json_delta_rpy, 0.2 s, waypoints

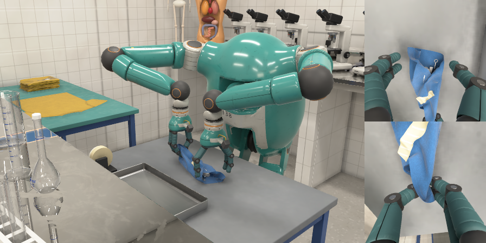R 306 -161 35, -1 -1 -100, 87 -49 -1, 0, tips 0 -9 147, 12 3 147, -12 4 148. L 395 14 40, 0 0 -100, 81 -59 0, 91, tips 0 55 146, 12 -53 147, -12 -54 147. Base. Camera 1352 458 556, -82 -48 -31, -50 86 -1

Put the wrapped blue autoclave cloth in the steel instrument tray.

{"right": {"position": {"x": 0.0, "y": 0.0, "z": -0.1}, "thumb": {"thumb_x": 0.0, "thumb_y": 14.6, "thumb_z": -6.9}, "index": {"index_x": 0.0, "index_y": -10.0, "index_z": -4.7}, "middle": {"middle_x": 0.0, "middle_y": -11.0, "middle_z": -5.5}}, "left": {"position": {"x": 1.0, "y": -1.0, "z": -13.0}, "grip": 0.73, "thumb": {"thumb_x": 0.0, "thumb_y": 0.2, "thumb_z": 0.0}, "index": {"index_x": 0.0, "index_y": -0.4, "index_z": 0.0}, "middle": {"middle_x": 0.0, "middle_y": -0.4, "middle_z": 0.0}}, "base": {"forward": 0.1, "left": -0.1, "turn_left": 0.0}}
